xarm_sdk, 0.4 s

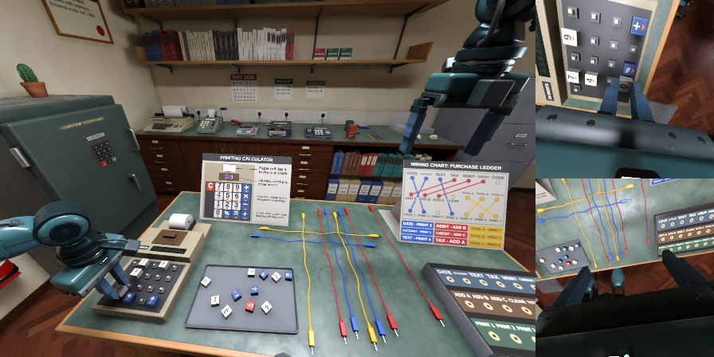R 462 -295 1197, 0 0 -100, 0 -100 0, 110. L 324 374 887, 1 -1 -100, -100 8 -1, 19. Base. Camera 119 7 1318, 86 6 -51, 7 -100 0
right.set_servo_cartesian([462.1, -294.9, 1197.5, -179.9, 0.0, -0.1])
right.set_gripper_position(850)
left.set_servo_cartesian([324.0, 374.0, 886.8, -179.3, -0.5, -94.8])
left.set_gripper_position(147)
base.move(0.0, 0.0, 0.0)

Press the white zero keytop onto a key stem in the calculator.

right.set_servo_cartesian([462.5, -295.1, 1197.0, -179.9, 0.0, -0.1])
left.set_servo_cartesian([321.0, 384.5, 883.3, -179.9, -0.1, -92.4])
left.set_gripper_position(100)
